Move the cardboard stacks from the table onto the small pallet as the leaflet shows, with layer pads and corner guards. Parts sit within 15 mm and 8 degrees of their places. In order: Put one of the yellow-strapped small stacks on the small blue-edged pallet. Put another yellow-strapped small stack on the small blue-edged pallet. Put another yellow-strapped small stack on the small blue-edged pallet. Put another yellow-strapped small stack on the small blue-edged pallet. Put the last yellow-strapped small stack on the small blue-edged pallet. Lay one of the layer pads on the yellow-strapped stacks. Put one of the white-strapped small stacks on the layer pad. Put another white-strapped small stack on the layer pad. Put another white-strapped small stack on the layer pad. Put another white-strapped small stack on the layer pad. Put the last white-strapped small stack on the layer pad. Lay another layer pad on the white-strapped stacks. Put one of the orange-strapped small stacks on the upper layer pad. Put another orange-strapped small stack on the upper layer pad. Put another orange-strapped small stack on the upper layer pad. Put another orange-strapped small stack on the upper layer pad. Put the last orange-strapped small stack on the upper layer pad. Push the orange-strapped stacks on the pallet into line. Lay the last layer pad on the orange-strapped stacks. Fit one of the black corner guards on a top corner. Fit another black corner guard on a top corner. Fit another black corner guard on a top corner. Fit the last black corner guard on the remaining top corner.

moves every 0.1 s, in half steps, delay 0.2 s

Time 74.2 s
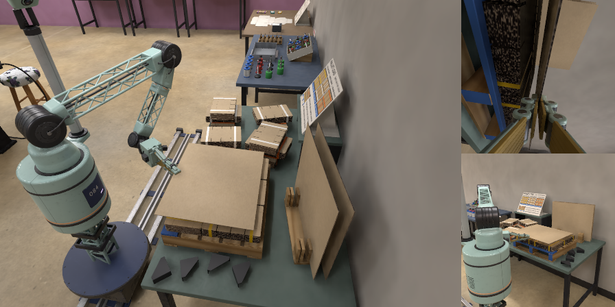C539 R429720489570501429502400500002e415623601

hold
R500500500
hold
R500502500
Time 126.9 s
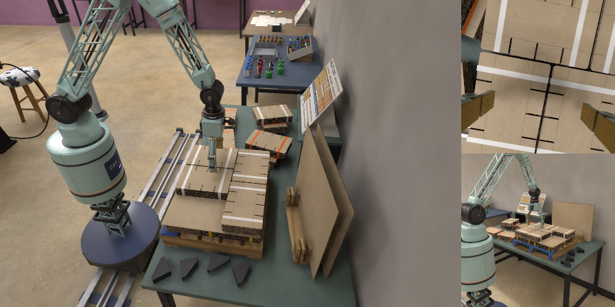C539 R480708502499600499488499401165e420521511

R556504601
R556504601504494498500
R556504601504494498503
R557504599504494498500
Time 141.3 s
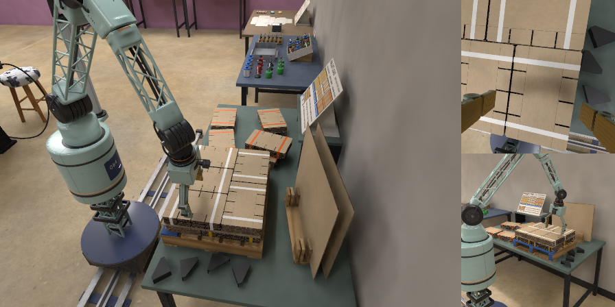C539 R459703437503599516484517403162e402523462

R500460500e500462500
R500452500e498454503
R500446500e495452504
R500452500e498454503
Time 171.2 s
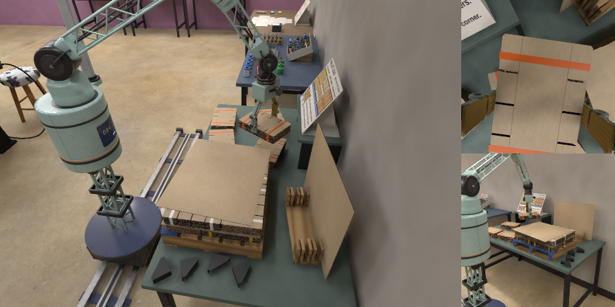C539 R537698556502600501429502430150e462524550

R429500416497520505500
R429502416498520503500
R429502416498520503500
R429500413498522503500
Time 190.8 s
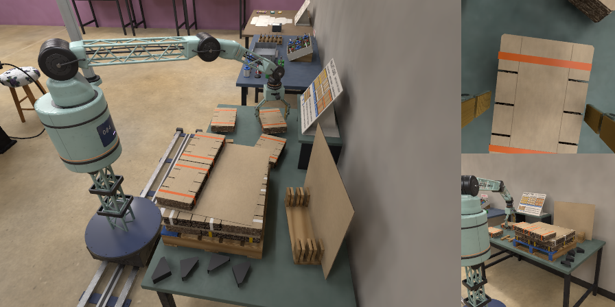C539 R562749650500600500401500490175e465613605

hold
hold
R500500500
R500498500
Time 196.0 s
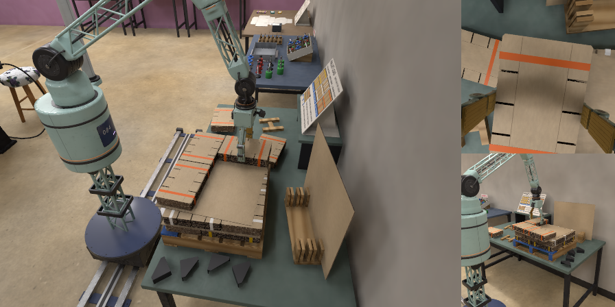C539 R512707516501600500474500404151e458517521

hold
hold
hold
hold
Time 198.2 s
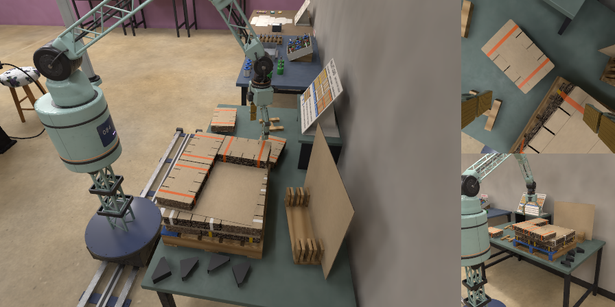C539 R531696545499600500528500404172e459518541

R544524563502464497500
R536532552502464497500
R532542545502466497500
R528558540502466497500
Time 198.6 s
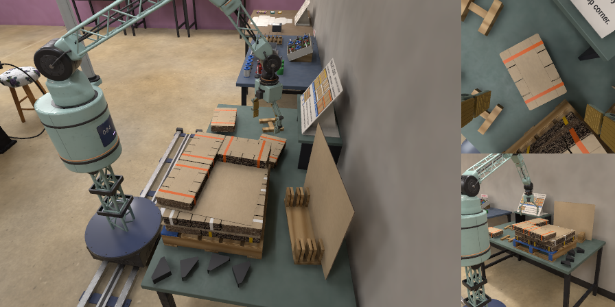C539 R541701560499600500554500416176e463527551

R527576537502464497500
R520590526502462497500
R511596516502464497500
R505596508503466495500
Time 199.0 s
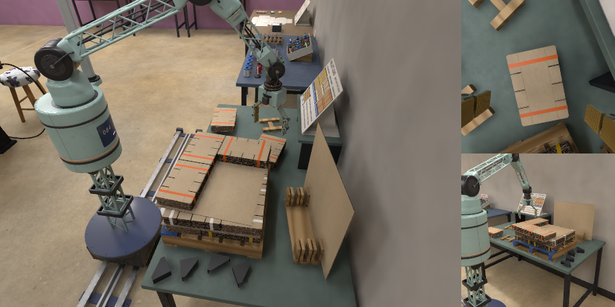C539 R547714568498600500574501433176e468540557

R502590501503468495500
R501568498500478496500
R499542497500488496500
R498518499500494496500
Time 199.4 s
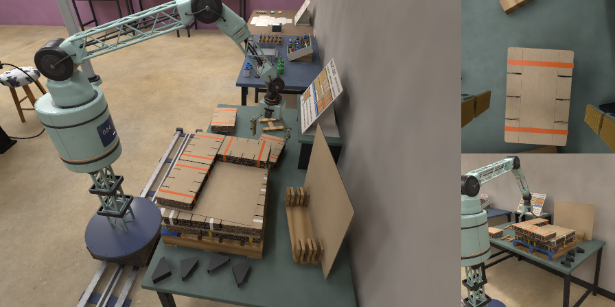C539 R548733570499600500589501454176e474557559

hold
R500500500
hold
R500502500
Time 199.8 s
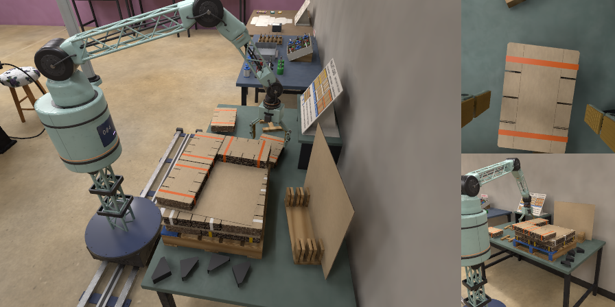C539 R548737570500600500591500458176e475560559

R500514500500498500500
R500526500
R500542500
R497550501500498500500
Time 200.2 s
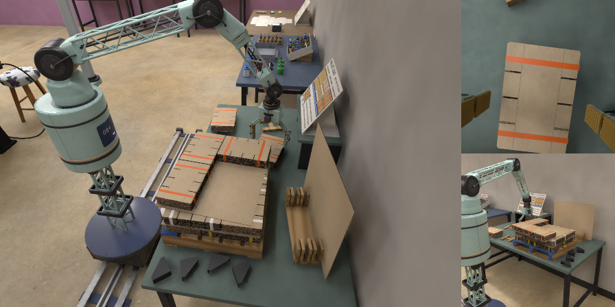C539 R548739570500600500591500458176e475561559

R497546501
R500532500
R500516500
hold
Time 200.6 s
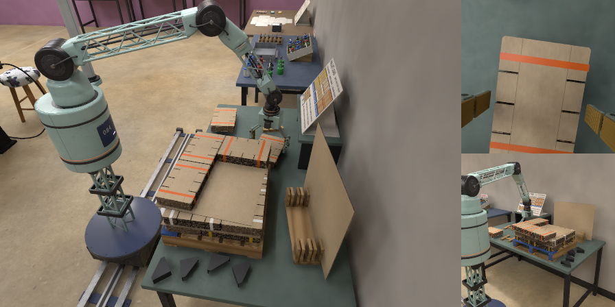C539 R548748570500600500591500459176e477569559

hold
hold
hold
hold
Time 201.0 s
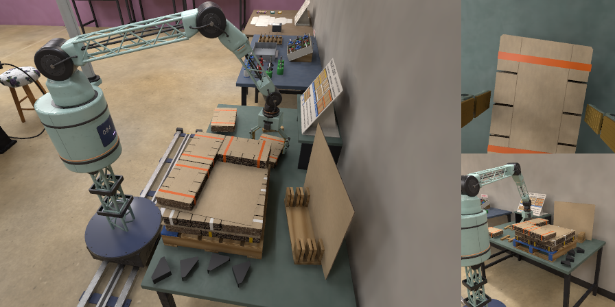C539 R548749570500600500591500459176e477571559

R500500500500500500465
hold
hold
hold
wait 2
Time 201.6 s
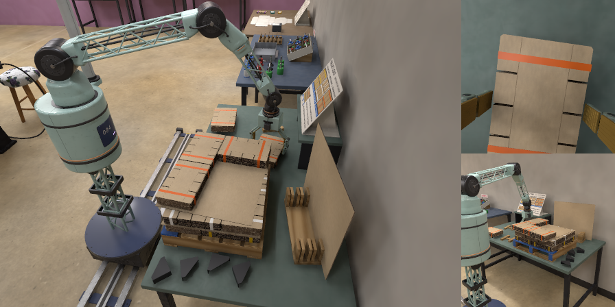C539 R548750570500600500591500459164e477571559

hold
hold
R500494500
R500484500
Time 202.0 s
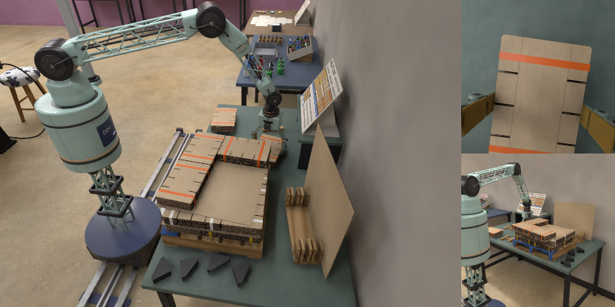C539 R548749570500600500591500459151e477571559

R500458500
R500430500
R500406500
R500394500
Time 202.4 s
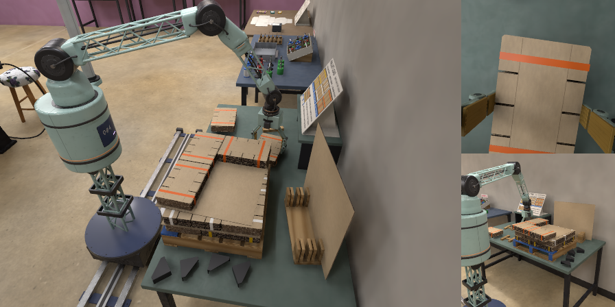C539 R548746570501600500591499459150e476567559

R501390498
R501388498
R499388497
R496390495
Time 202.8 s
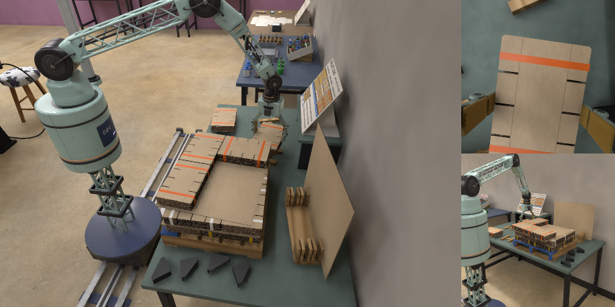C539 R548725570502600500591498459150e472549559

R489394487
R479404473
R471420462501508503500
R465442453500524504500
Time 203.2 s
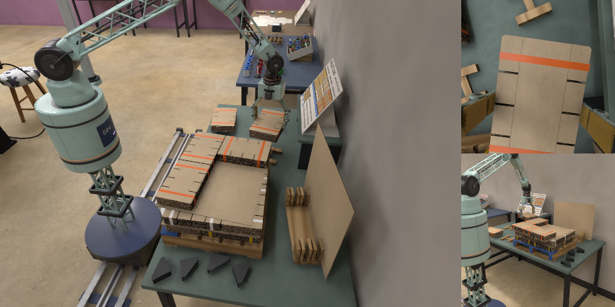C539 R547702568502600500591499459150e465531557

R458464445500534504500
R454478437500536504500
R449488430501538503500
R441498423501538503500
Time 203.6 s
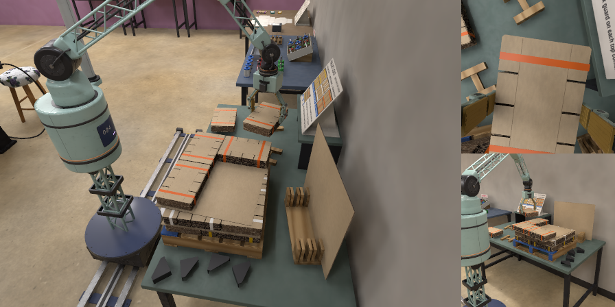C539 R540689559501600500584499446150e458518550

R439504419500536504500
R440504417498536503500
R444504418498536503500
R449504418498536503500
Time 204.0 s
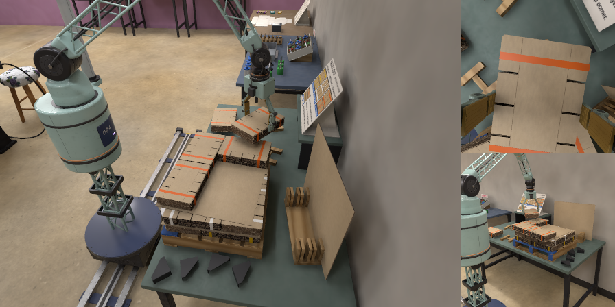C539 R528688543501600501566500425150e454510540

R454504414498536503500
R457504412498536503500
R459504408499536502500
R464504404499536502500
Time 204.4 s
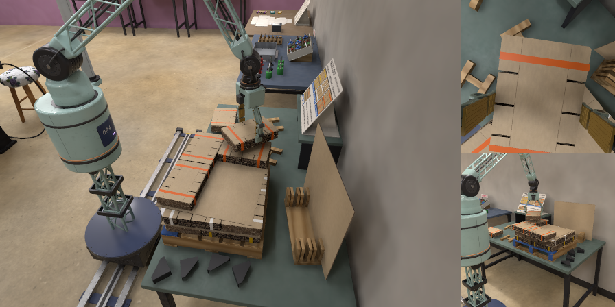C539 R517689525501600501542500409150e451506528

R468506402499536502500
R473504400498538503500
R476504400499538502500
R478504401497536501500
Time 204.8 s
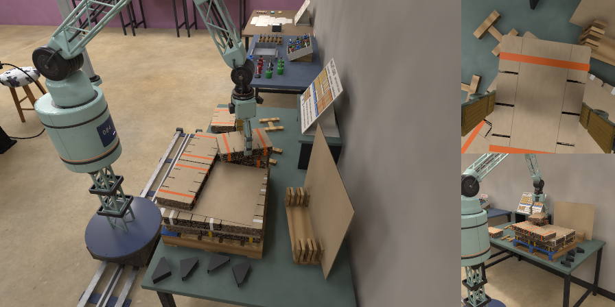C539 R509690504501600501516501401150e448504514

R479506403497534501500
R480504409497532501500
R484504425497528501500
R490502450497518501500
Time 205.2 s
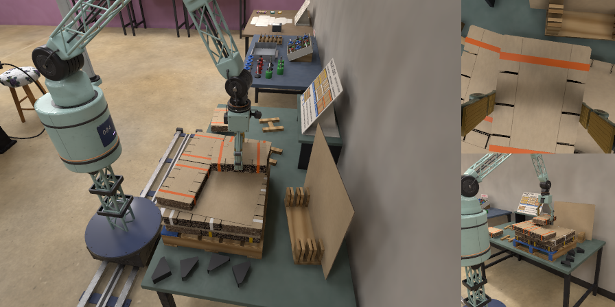C539 R504692483500600502488502401150e446506499

R495500474497510501500
hold
hold
hold
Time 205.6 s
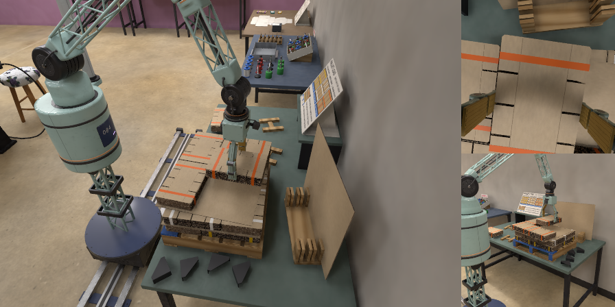C539 R502692471500600502473502404150e444507491

hold
R500510500
R500524500
R500542500
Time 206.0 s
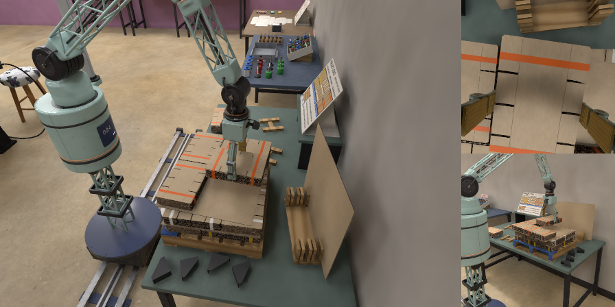C539 R502692471500600501473501404150e444507491

R497552501498498499500
R492548502
R489538503498500499500
R489524503
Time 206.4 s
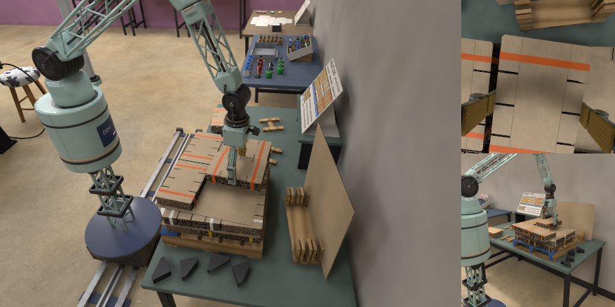C539 R502701471500600501473501404150e448513490

R495518501
R497510501
R500502500500500500511
hold
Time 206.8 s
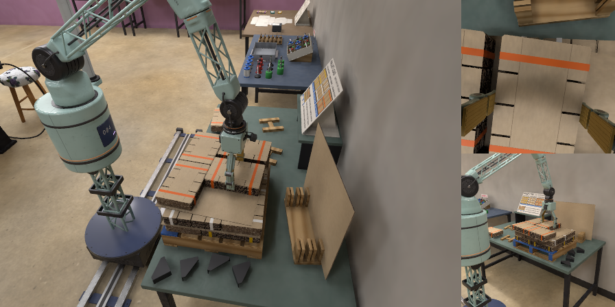C539 R500707472500600500473500404150e450517489

hold
hold
R500498500
R498492499508500498500
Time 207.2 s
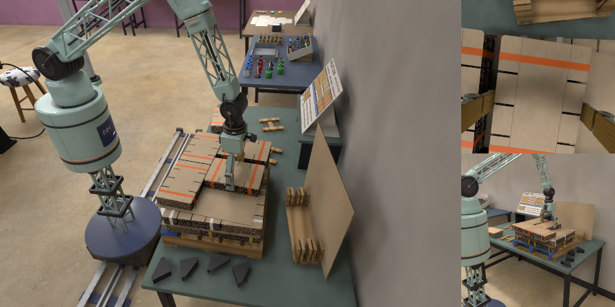C539 R500708472500600500474500404161e451517489

R498486499516500496500
R497482501523500493500
R500482507523500493500
R504488516516500496500
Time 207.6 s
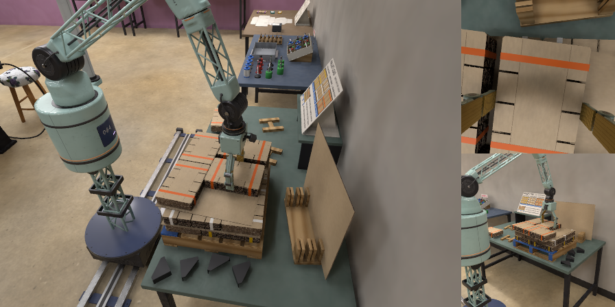C539 R500706472501600505473505404161e449516487

R508496526
R510500527
R506500522
R503500511
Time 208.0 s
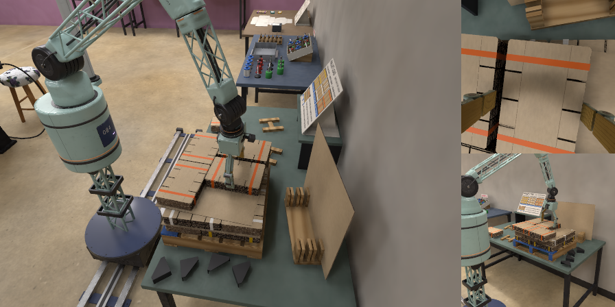C539 R500703475504599515474516405161e447515483

hold
hold
R498488499492500502500
R498474496483500506500
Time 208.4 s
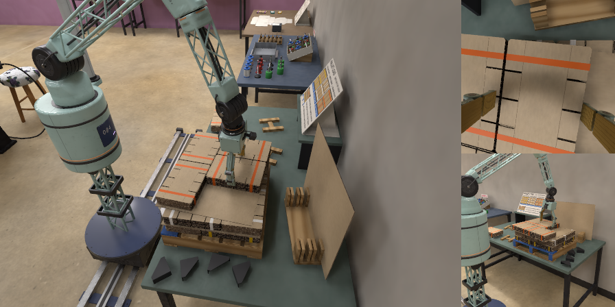C539 R501703478504599515474516405161e447515485

R498450496478496506500
R500438500478492506500
R497434521485488505500
R496440546493484503500
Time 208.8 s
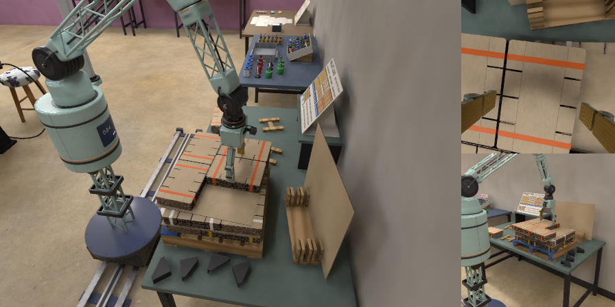C539 R501698477502600507474507404161e446510490

R496460558496482502500
R494482564499482502503
R495500571499476502500
R495508579501468503500
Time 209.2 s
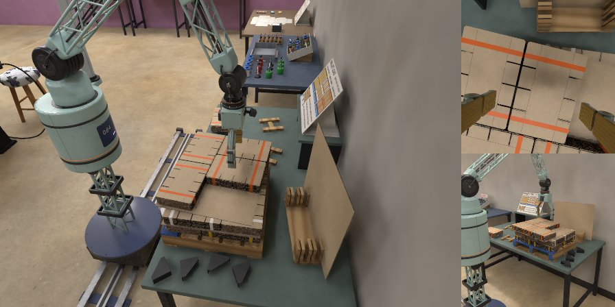C539 R500686485501600500485500401161e442500501

R491514593502468501500
R491520604502472501500
R490522610502474501500
R491522613502476501500
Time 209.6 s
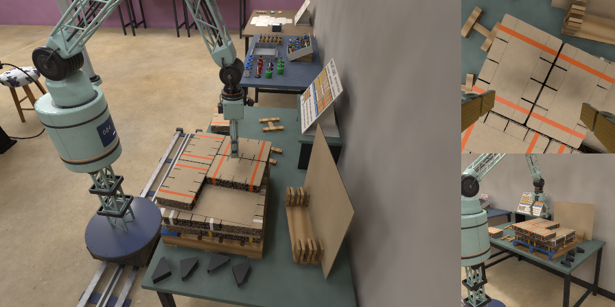C539 R498687502500600499506499400164e444498513

R490522610503476499503
R490522610503474499500
R490522610503474499500
R492522611503474502500
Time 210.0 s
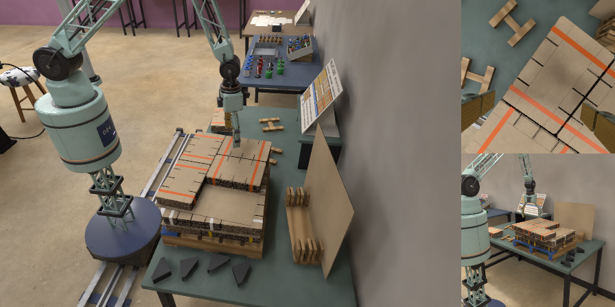C539 R496692525500600499525499403165e447500529

R489522612503474502500
R490522610504476500500
R490522610503476499500
R490522610503474499503
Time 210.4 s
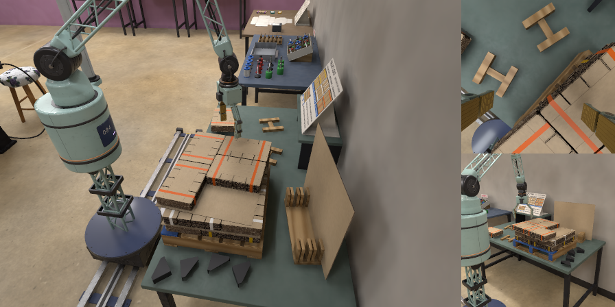C539 R494697549500600498543499410167e449503547

R492522611504474500500
R492522611504474500504
R490522610503474499500
R489522612503476499500
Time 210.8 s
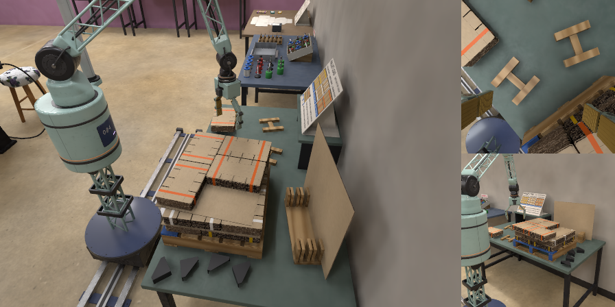C539 R491702573500600498560499420170e449507565

R490522610504476500500
R492522611504474500500
R492524611504474500500
R492522611503474499503
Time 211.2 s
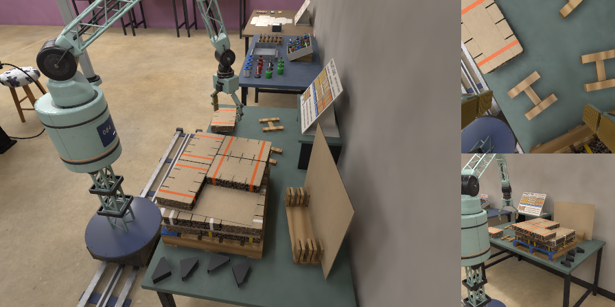C539 R489706597500600498574499432171e448512583

R490522610503476499500
R490522610503474499504
R492522607504472500500
R490524599504470500500
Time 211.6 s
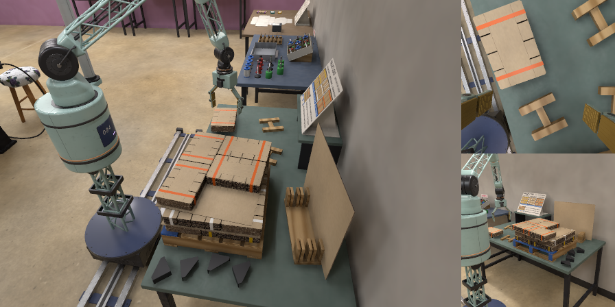C539 R487712620500600498585499448171e444519600

R493524582505470499500
R493526566504470498500
R496540561503478499500
R496556565503484499500
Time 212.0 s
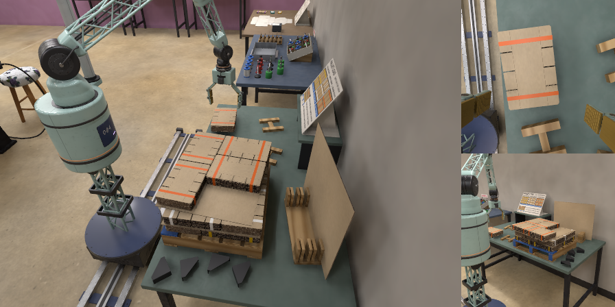C539 R484716641499600498595500468175e441526614

R496572558503486499500
R497578540504484498500
R499564521504486498500
R500542507504492498500
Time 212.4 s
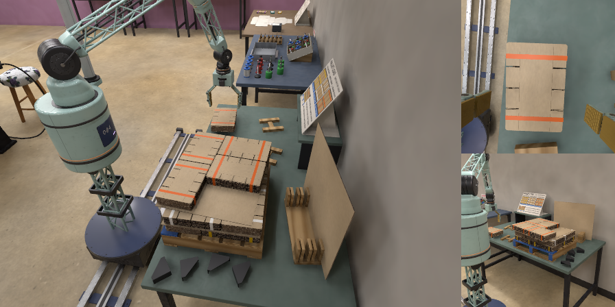C539 R483728654499600498598500482175e440538625

R500516500504496498500
hold
R501500498503500499500
hold
